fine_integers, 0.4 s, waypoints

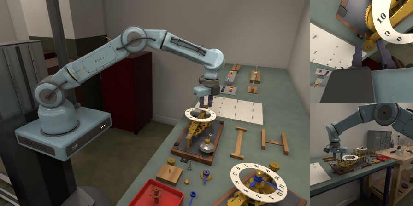R 657 303 92, 1 -1 -100, -65 -76 0, 34. Base. Camera 781 -530 461, -39 83 -41, 91 42 0
65654,30342,9246,29452,-10784,175,3357,0,0,0

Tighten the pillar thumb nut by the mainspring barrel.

64278,30625,9249,31150,3686,121,3357,4,1,0
